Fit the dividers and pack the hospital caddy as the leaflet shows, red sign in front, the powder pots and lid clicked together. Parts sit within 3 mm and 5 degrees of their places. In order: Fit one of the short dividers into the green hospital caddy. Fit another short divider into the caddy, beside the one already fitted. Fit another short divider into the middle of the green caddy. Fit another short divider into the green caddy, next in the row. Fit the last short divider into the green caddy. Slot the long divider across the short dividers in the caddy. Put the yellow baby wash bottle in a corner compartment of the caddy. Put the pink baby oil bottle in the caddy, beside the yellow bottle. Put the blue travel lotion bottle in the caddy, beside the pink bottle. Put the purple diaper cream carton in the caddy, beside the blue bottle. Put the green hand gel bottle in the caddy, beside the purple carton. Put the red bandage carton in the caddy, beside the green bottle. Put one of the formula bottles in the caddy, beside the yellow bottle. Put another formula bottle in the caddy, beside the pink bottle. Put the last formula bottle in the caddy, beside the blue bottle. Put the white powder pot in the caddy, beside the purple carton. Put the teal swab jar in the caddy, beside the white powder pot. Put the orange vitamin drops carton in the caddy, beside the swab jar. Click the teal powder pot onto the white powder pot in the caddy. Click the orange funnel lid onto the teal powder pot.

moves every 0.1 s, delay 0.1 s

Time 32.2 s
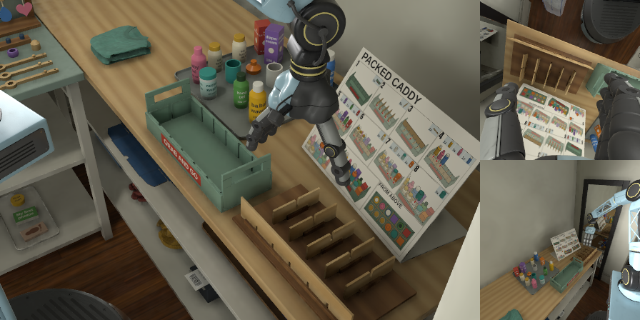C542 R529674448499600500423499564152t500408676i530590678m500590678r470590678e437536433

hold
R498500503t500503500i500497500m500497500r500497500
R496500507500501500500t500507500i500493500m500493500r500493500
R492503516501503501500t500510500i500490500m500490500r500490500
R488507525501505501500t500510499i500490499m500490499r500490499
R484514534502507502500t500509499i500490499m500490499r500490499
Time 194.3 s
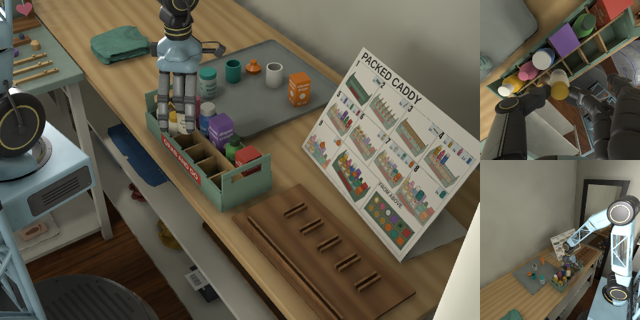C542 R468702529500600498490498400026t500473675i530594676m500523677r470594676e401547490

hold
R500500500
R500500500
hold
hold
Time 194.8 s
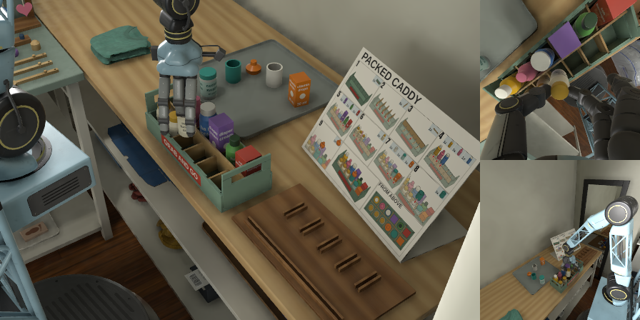C542 R468704529500600498490498400026t500473675i530594676m500523677r470594676e402547491

hold
R499503500499501499500
R498508500499501498500
R498516500499501498500
R499522499
R500526499
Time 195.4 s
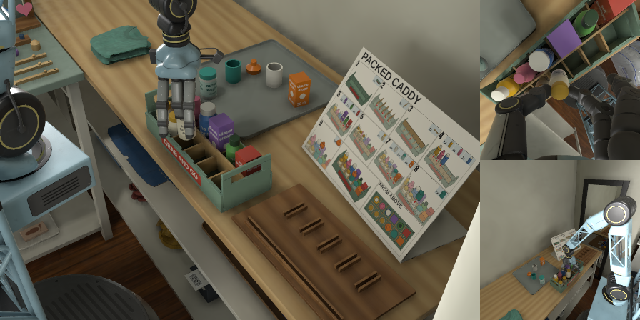C542 R467707529502600496489497401026t500473675i530594676m500523677r470594676e403548494

R500526499
R500521500
R500515500
R500510500
R500507500
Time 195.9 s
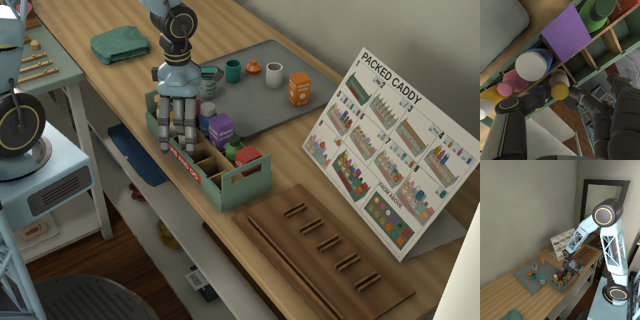C542 R467719528502600496489496401026t500473675i530594676m500523677r470594676e411551503

R500504500
R500502500t500518493m500473489
R500501500t500506498m500490497
Rt500499500m500500501
Rm500501500
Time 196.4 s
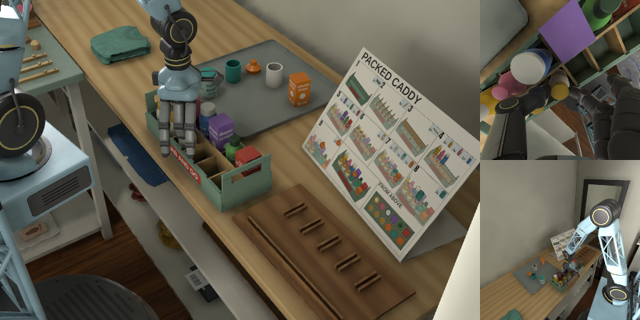C542 R467721529502600496489497401027t500473675i530594676m500523677r470594676e412552505

Rt500499500
Rm500500499
Rt500497500i500502499m500502500r500502499
Rt500494500i500511495m500506500r500511495
Rt500493500i500520489m500507500r500516491
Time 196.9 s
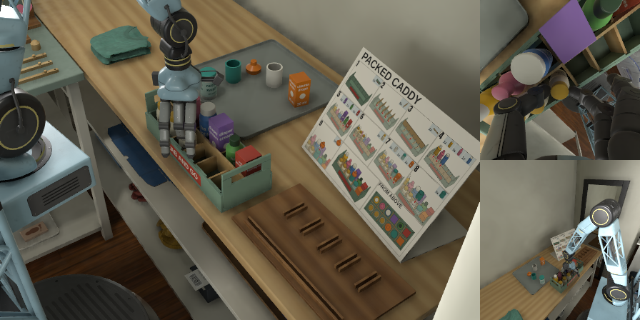C542 R467721529502600496489497401032t500471675i530595676m500526678r470594676e412552505

Rt500496500i500517490m500505500r500521488
Rt500499500i500516490r500519487
Ri500512492r500514490
Ri500509493r500508494
Ri500505496r500504496
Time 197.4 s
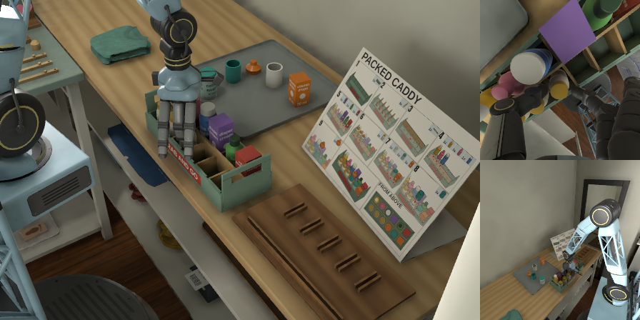C542 R467721529502600496489497401043t500465675i530619662m500532678r470620661e412552505

Ri500503497
Rr500501499
Ri500501499r500505496
Ri500504496r500505496
R500497500
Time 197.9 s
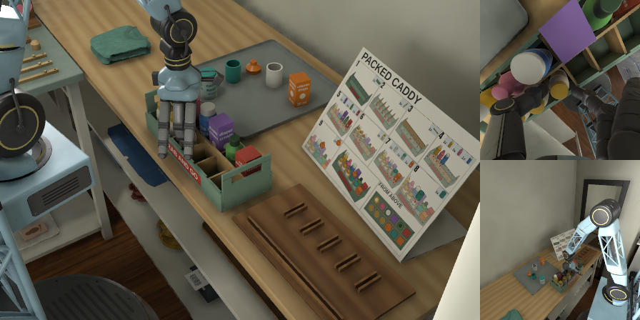C542 R467721529502600496489497401043t500465675i530621660m500532678r470622660e412552505

R500492500i500504496
R501482501t500502500i500503497m500497500
R502471503t500506500m500494500
R507459510t500509500i500503497m500491500
R513452518t500504500m500498500
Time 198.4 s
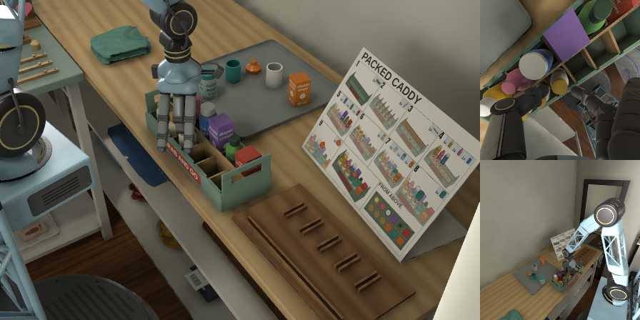C542 R468714529502600496489497401039t500467675i530621660m500530678r470623658e407550500

R523458529499501501500t500505499i500502498m500491498r500499500
R533474541t500500501i500504497m500499500r500501499
R541490551499501501500t500503501m500496501r500502498
R543498555499501501500t500503501
R542500555t500502500m500500501
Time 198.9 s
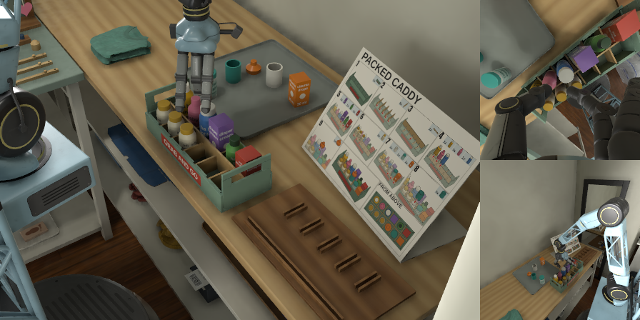C542 R480698545501600495488496401027t500473676i530623659m500523678r470621660e407550501

R542501555500501500500t500511497i500497502m500485495r500501499
R542503554500502500500t500502500i500500499m500499500r500503497e531525539
R542507554t500504499i500499500m500493498e532528538
R541513552t500498501i500503498m500506502r500505496e533531539
R539521551501501500500i500501500e533536541
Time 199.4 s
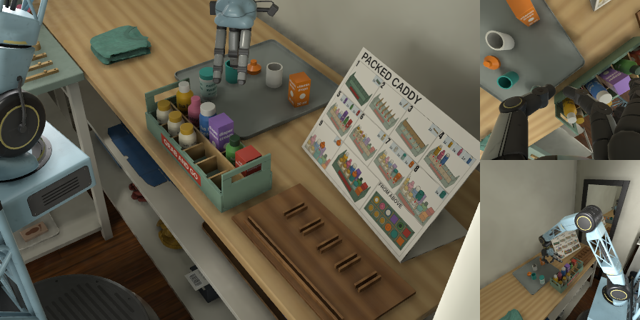C542 R501698572500600493485493401014t500479675i530623658m500516677r470620661e422562523

R538528549i500501500e533540540
R537533547500501499500e533544538
R533532542500501499500
R527528535
R520522525
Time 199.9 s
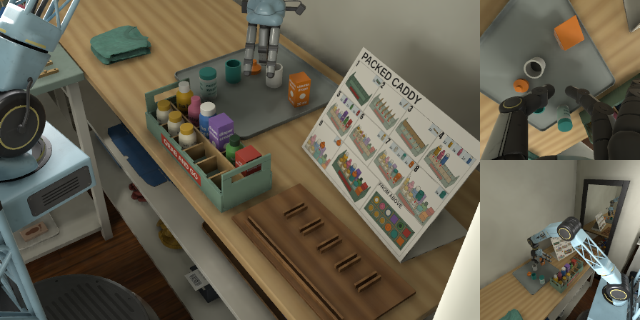C542 R519712596499600492484492402019t500478676i530624657m500520678r470625657e439583543

R511516514
R504510505
R501505501
hold
hold
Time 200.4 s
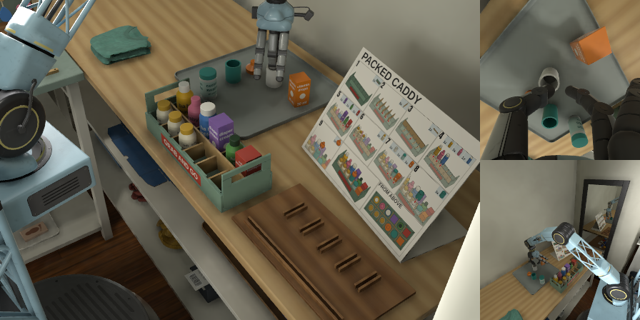C542 R525719603499600493484493402019t500478676i530624658m500520678r470625657e444592549

hold
hold
R500505500
R500510499t500501500m500499500
R500516499t500504500m500495500
R500517499
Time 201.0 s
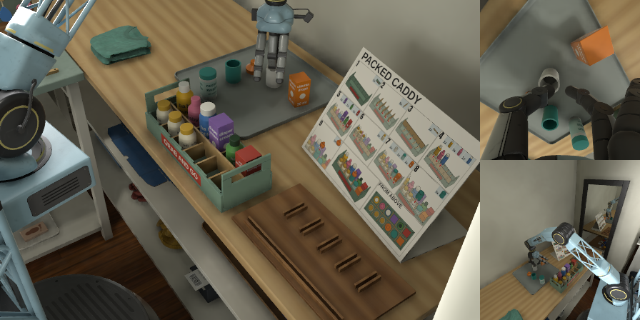C542 R525721603499600493484493402019t500478676i530624658m500520678r470625657e445592549

R500517499t500504500m500495500
R500513499t500504500m500495500
R500507500t500504500m500495500
Rt500504500m500495500
Rt500504500m500495500
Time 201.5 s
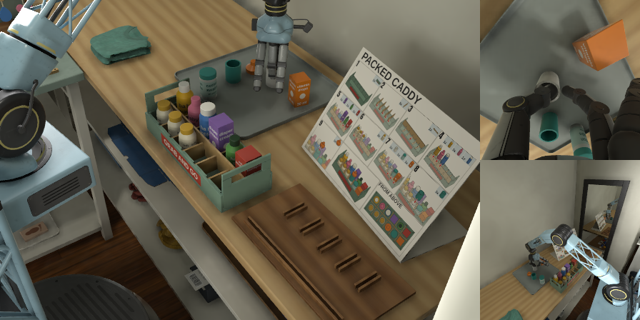C542 R525728603499600493484493402006t500483676i530624658m500513678r470625657e446595551

Rt500504500m500495500
Rt500501500m500498499
R500497499t500509496i500498501m500485493r500496503
R499492498t500518491i500495504m500472484r500493506
R497483494t500523488i500492507m500465479r500493506
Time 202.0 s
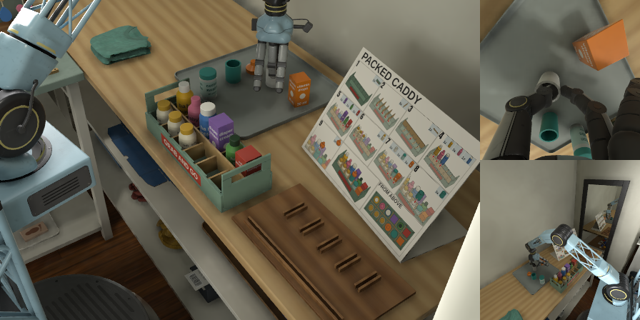C542 R525728603499600493484493402000t500487676i530622660m500509678r470623658e446595551

R493474487t500520490i500492506m500470482r500492506
R489463479500499500500t500515493i500493505m500477488r500492506
R486454472t500510496i500493505m500485493r500492506
R483448468500498501500t500512495i500493505m500481491r500492505
R481447465500498501500t500515493i500495503m500477488r500492505
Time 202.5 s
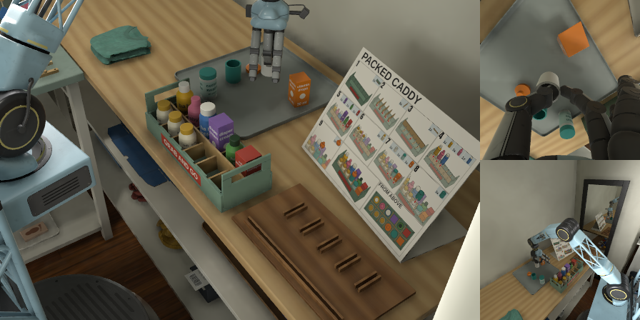C542 R520711593500600494485494401000t500487675i530610669m500508678r470612667e440583543

R479450461499498501500t500517492i500499500m500474486r500492505
R477456456499497501500t500519490m500471483r500492505
R474466451499497501500t500521489m500468481r500492504
R472477446499497501500t500522488m500466479r500495502e474468456
R470487442499497501500t500522489r500497501
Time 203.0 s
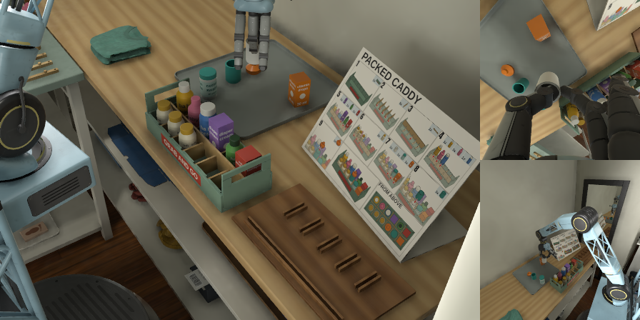C542 R509689572500600494489494401000t500488675i530602674m500508677r470599675e425564524

R469494440499497501500r500496501
R469499440499497501500
R468500441499496501500
R469500440499496501500
R469500440499497501500
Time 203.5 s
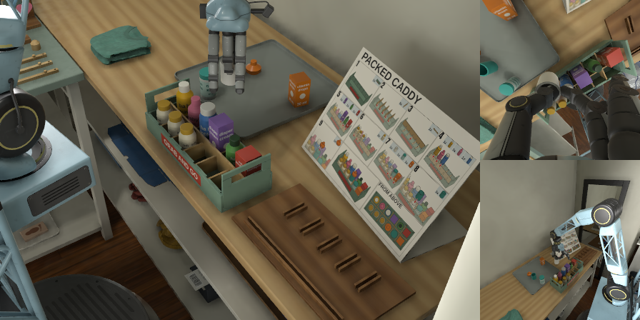C542 R493687542500600494495494400000t500488675i530602674m500508677r470594676e412551502

R468501441499497501500
R469502441499497501500
R473513448499497500500
R480532461499498500500
R488545478
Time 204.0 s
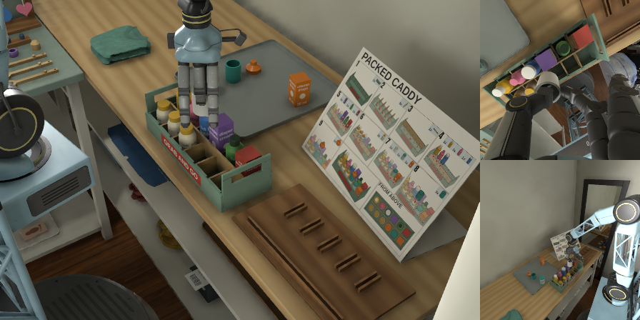C542 R478690514501600494501494400000t500488675i530602674m500508677r470594676e398545483

R495546491
R498536497
R499524499
R500512500
R500504500
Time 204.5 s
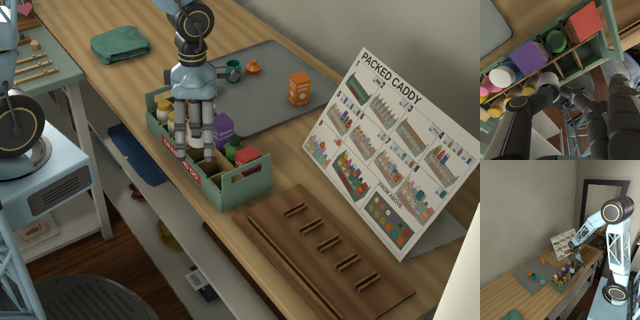C542 R476709510500600493501493400000t500488675i530602674m500508677r470594676e408548492

R501501500t500517492i500505497m500473485r500499501
Rt500512495i500504498m500480490r500497502
R500500500t500509497i500504497m500484493r500498501
Rt500509496i500504498r500499500
Rr500501499
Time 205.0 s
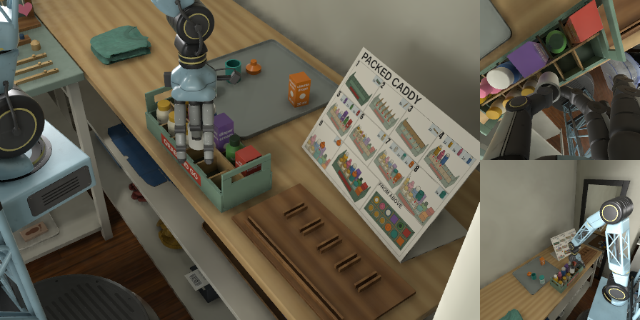C542 R476709510500600493501493400000t500487675i530604672m500508678r470592677e409549493

Ri500498501r500502499
hold
R500501500
R501504500499499499500i500497501r500501500
R501509500
R500516500498499499500i500497501
R500522500i500496502
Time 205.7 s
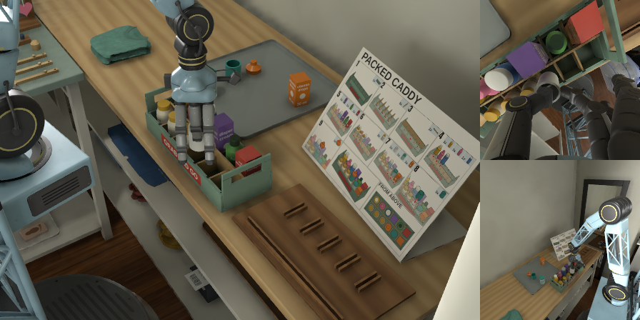C542 R476711510501600492502492400000t500487675i530601674m500508678r470594676e410549494

R500526500499500499500i500495502
R500527500t500512494m500480490
R500523500t500515493i500497501m500477488
R500518500t500517492m500474485
R500512500t500519491m500470483
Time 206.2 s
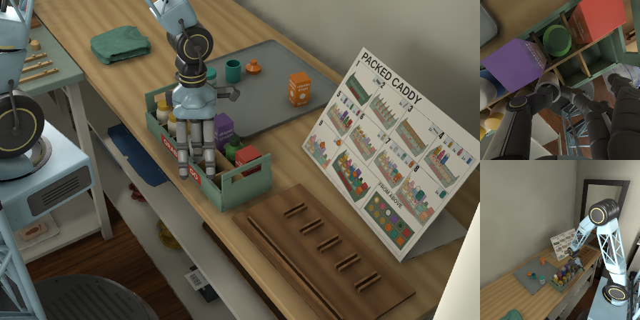C542 R476723510502600491502491400000t500487675i530596676m500508678r470594676e419554503

R500508499t500514493i500498501m500477488r500498501
R500504500t500509496i500497501m500484493
R500502500t500507497i500498501m500488495r500499500
Rt500503499i500501500m500496499r500501500
Rt500501500i500502499m500501500
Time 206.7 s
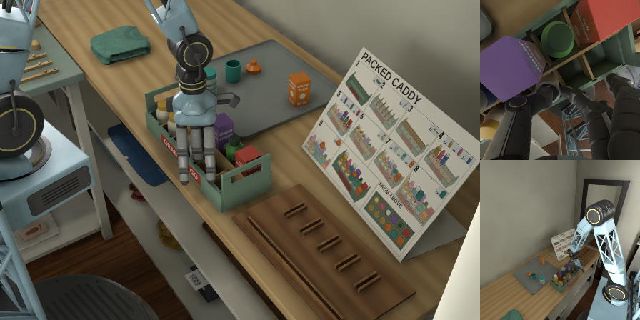C542 R476727510502600491502491400000t500487675i530593677m500508677r470593677e422555505

Rt500500499
Rt500500499m500501500
Rt500500499m500501500
Rt500498500m500504501
Rt500495500i500510495m500508501r500510495
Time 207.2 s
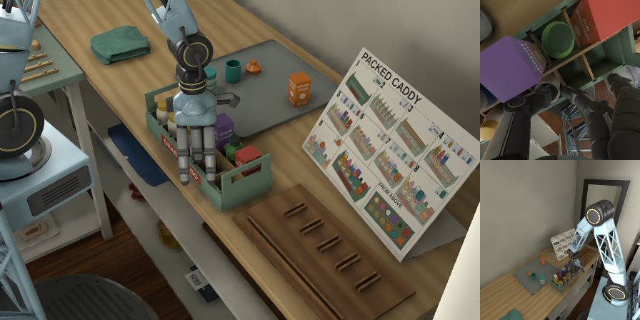C542 R477727510502600491502491400001t500485675i530595676m500509677r470594677e422555505

Rt500494501i500519489m500510502r500520488
Ri500520488m500511502r500521487
Rt500499501i500518488m500511503r500519487
Rt500501500i500513491m500510503r500513490
Ri500508494
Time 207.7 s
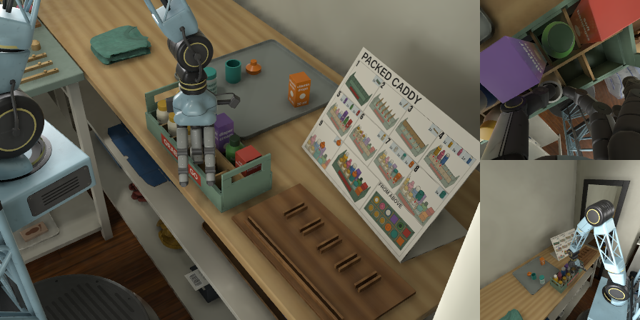C542 R477727511502600491502491400012t500480676i530618662m500516677r470618662e422555505

Ri500504496m500508503r500504496
hold
Ri500504497m500507504r500502499
Ri500505496
hold
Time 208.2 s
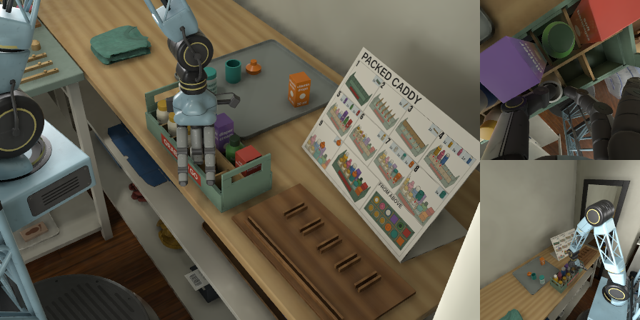C542 R477727511502600491502491400013t500481676i530622659m500517677r470625657e422555505

R500500499
R500495499
R500486501t500496500m500511502
R499474504t500493500m500513501
R499461509500499501500t500489500m500508498
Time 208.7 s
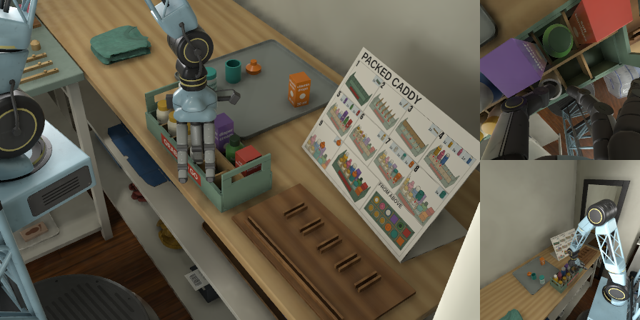C542 R477723511502600491502491400022t500479676i530625657m500525680r470625657e420554504

R500451514500499502500t500488500m500505498
R502448522500499503500t500488500m500505498
R502451532501499504500t500488500m500508499
R502463545501497505500t500488500m500510500
R502479555501497506500t500490500m500509500
